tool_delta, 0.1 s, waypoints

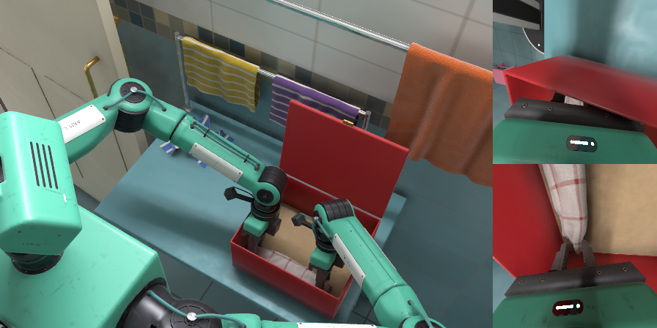R 169 1269 538, -5 94 -33, 49 31 81, 28. L 4 1270 632, -17 95 -27, 49 32 81, 28. Base. Camera 1328, -1 82 57, 100 1 0

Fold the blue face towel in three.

R497497451501500500500 L500497450500501500500 B500499500
